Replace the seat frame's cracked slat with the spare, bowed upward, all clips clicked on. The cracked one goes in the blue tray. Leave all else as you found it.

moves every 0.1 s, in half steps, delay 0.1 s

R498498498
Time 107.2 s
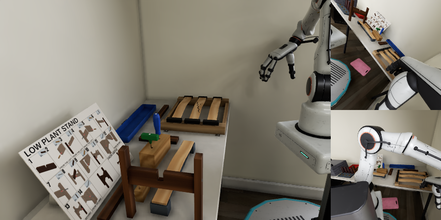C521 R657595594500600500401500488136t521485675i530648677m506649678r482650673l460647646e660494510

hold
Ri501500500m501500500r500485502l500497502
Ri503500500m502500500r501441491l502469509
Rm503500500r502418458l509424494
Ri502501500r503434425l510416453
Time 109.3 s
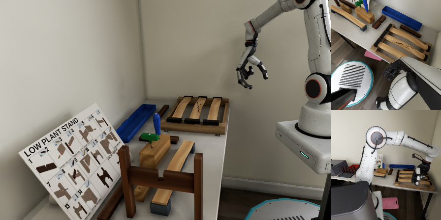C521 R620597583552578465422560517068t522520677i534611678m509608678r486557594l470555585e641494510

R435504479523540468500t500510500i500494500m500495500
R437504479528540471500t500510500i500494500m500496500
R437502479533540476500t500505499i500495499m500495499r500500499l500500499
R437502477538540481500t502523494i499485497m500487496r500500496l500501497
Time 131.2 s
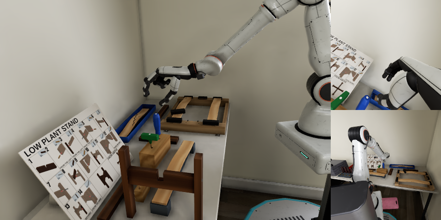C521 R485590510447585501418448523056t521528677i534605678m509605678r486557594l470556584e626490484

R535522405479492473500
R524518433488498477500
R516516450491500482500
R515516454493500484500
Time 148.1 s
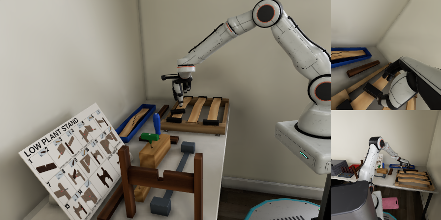C521 R514622590503599517489484598057t522528677i533605678m509606678r486557594l469556585e599508504

hold
R502498498
hold
R500500498t500504500i500496500m500495500
R499510496498502500500t500505500i500494500m500494500
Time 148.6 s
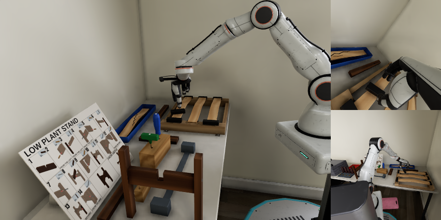C521 R512622589503599517489483598057t522528677i533605678m509606678r486557594l469556585e598509504

R495524493496502499500t500505500i500494500m500494500
R497538493496502497500t500504500i500494500m500494500
R498544498498502498500t499504500
R500534498t499504500
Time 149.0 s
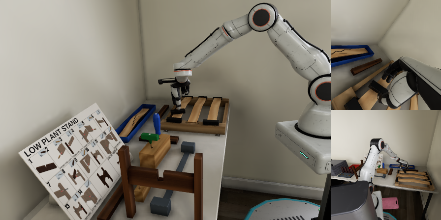C521 R512628588504599515490486598043t522533677i533598678m509598679r486557594l469556585e595512505

R502524498t500505499i500497499m500497499r500500499l501500499
Rt500502500i500499500m500500499r500500501l501500500
Rr500500501
hold
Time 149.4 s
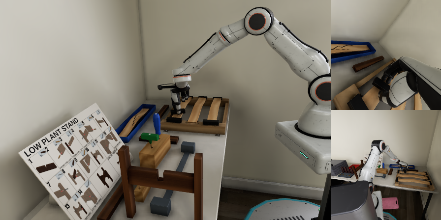C521 R511634588505599514491486599035t521538676i533594678m509594678r486557593l470556584e592515506

R502498498
Rt500504500i500496500m500497501
Rt500506500i500494500m500496501
Ri500494500m500495500
Rt500505500i500494500m500494500
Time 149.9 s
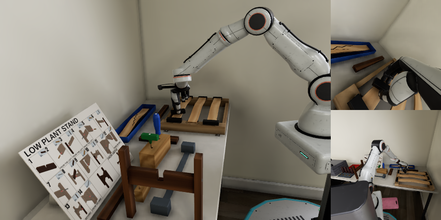C521 R511633588505599515491486599028t521542677i533590678m509592678r486557594l470555585e592514506

Rt500505500i500497500m500494500
Rt500502499i500498499m500499499r500500499
Rt501512496i499494498m499495497r500500497l500500498
Rt502522492i498489496m499491495r500500496l500500496
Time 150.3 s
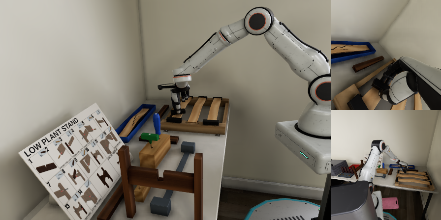C521 R511633588505599515491486599024t521543677i534588678m509589678r486557594l470555584e592514506

R502496498t503528491i498486496m499488495r500500496l501501496
R502488498t502526491i498486495r500500496l501501496
R503476496m499488495r500500496l501501496
R509462487498504502500r500501496
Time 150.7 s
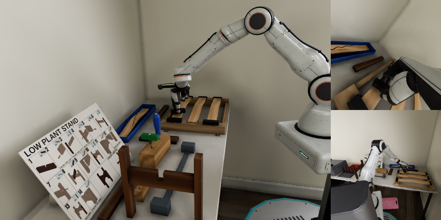C521 R512632588505599515491486599021t521545676i533587678m509589677r486557588l470557579e593514506

R520454471498508502500r500501496l500501497
R537460448495518503500
R550474426493528503500m500488495r499501496l500501497
R557490418491534502500
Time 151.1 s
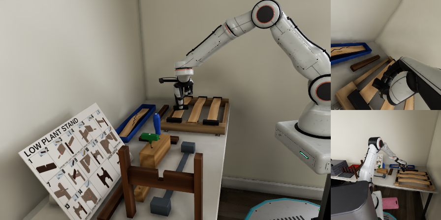C521 R517624580504599512501488599021t521546676i533587678m508589677r486558584l470558575e597508502

R555504419489532502500r500501497l500501498
R552518427489530502500
R541526439492524500500r500502498l500501499
R526532462494514499500
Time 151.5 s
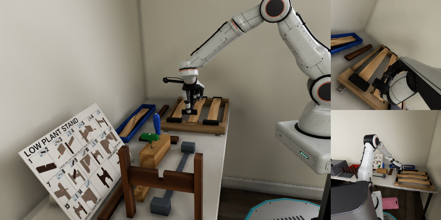C521 R527626563502600505523494597021t521546676i533587678m509589677r486559580l469559573e602503496

R514534480496506499500
R507526493
R503514496
hold
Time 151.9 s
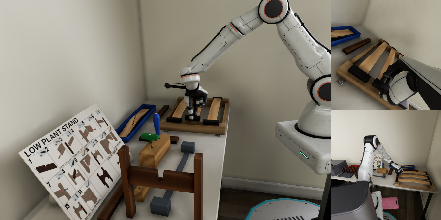C521 R530632559503600503527496596021t521546676i533587678m509589677r486560580l469560572e600504495

hold
R502498500
R502504500502506502500
R502508500502510502500
R502512498
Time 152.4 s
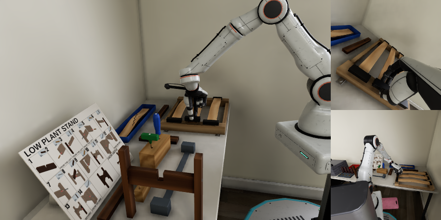C521 R529633559502600503529496596021t521546676i533587678m509589677r486560580l469560572e599505495

R502510500
R504506503
R505506507
R504506509
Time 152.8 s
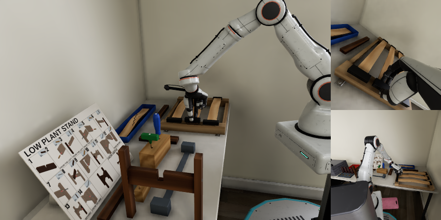C521 R529635559502600504531496595021t521545676i533587678m509588677r486560580l469560572e598506496

R504506509
R503506505
R500506498
R499506494
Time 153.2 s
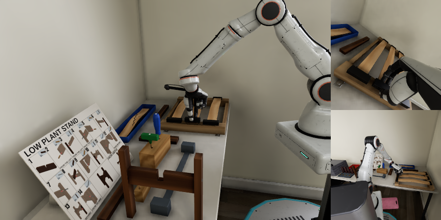C521 R530635560502600503531496595021t521545676i533587678m509588677r486560580l469560572e598506496

R498506491
R498502498
R499498504
R502498509
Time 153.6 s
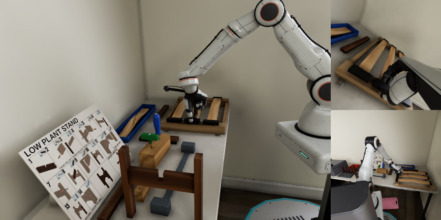C521 R529636559502600504532496595021t521545676i533587678m509588677r486560580l469560572e597506496

R504498511
R505500505
R504500501
R502502498
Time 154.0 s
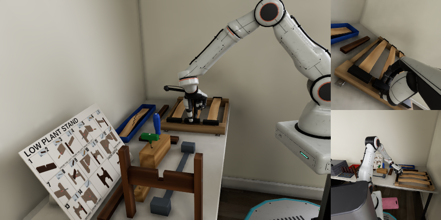C521 R529636560502600503531496595021t521544676i533586678m509587677r486560580l469560572e597506496

R502502498
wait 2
Rt501514496i499493498m500495498
Rt499500500i500499500m500499500
Rt500499500i500501500m500501500
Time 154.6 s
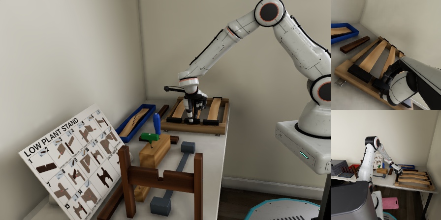C521 R529637560502600504531496595024t521543676i533587678m509588677r486560580l469560572e597507496

Rt500499500i500502500m500502500
Rt500499500i500502500m500502500
R502496498t500498500i500503500m500503500
R502486498t500496500i500507500m500504500r500500504l501497503
R501476496500498500500m500504500r500498505l500498504
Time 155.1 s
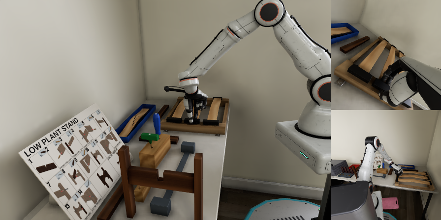C521 R529636560502600504531496595029t521541676i533590678m509592677r486560580l469559573e597507496

R495476483500496500500r500496506l501498508
R494482468500496500500r500498508l500499505
R493496466500496500500
R495508473500496500500r500501505l500500502
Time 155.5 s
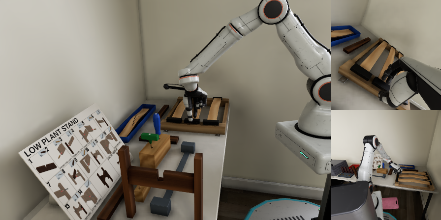C521 R528632555502600504529496596036t521538676i533595678m509595677r486557589l469556580e599504494

R499518485r500500503l501500502
R501520494l501500502
R502526498m500501501r500500501l501500502
R502532498
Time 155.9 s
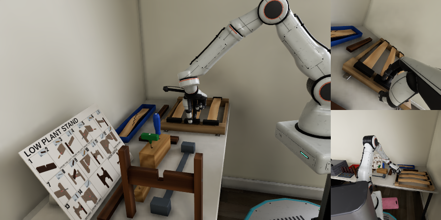C521 R527634553502600505528494596036t521538676i533595677m509594677r486557593l470556583e598505493

R503532496i501500501l500499502
R503530496494498499500
Ri502501502m500503502
hold
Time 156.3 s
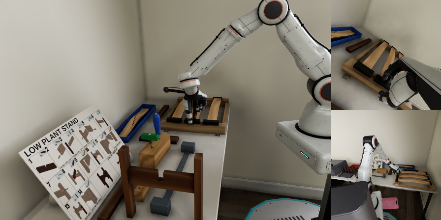C521 R528634553501600507528493596035t521538676i533594677m509593677r486557593l469555585e598505492

R501528496t500496500i502506502m500508502
R501520496t500490500i502513501m500515502
R502506498t500489500i502517501m500520502
R504480499495498503500i502518501m500518501
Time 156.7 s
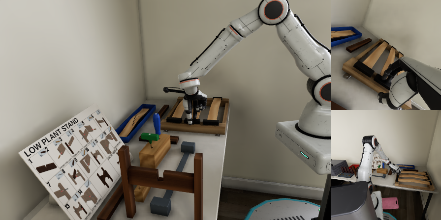C521 R527634552501600507528493596048t521531676i533598677m509601678r486557593l469555585e598505492

R510448500500498512500i502514501m500512501
R515418495509498526500i499500500m500499500
R522410490517498536500i499494499m500493499
R527418485522498543500i499493499m500492499
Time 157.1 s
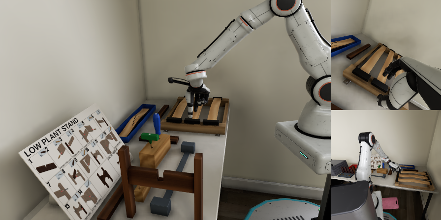C521 R529622552488599511527493596066t521526676i535612679m509613679r486557593l469555585e607498489

R532424482524498544500
R535430480521500539500
R533434480516500532500
R526450485511500518500
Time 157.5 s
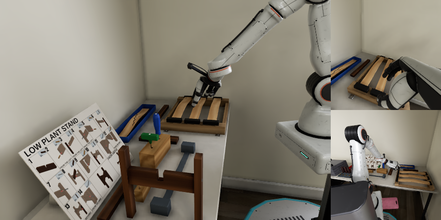C521 R534605549459588526529486595060t521526676i534607678m509607678r486557593l469555585e629489481

R518466489505500507500
R509484496
hold
hold
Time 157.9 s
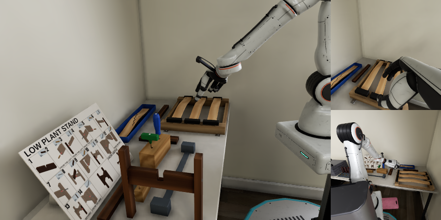C521 R537598547454584529530484594060t521526676i534607678m509607678r486557593l469555585e639487478

hold
hold
hold
R500500500
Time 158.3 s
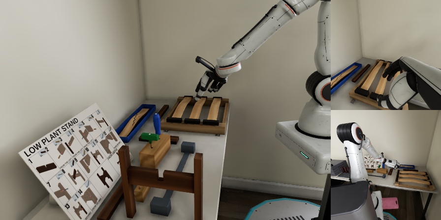C521 R537598547454584529530484594060t521526676i534607678m509607678r486557593l469555585e639487479

hold
R500500500
hold
hold
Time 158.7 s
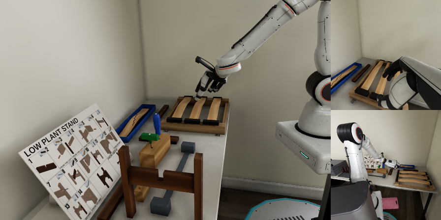C521 R536598547455584529530484594060t521526676i534607678m509607678r486557593l469555585e639487479

done
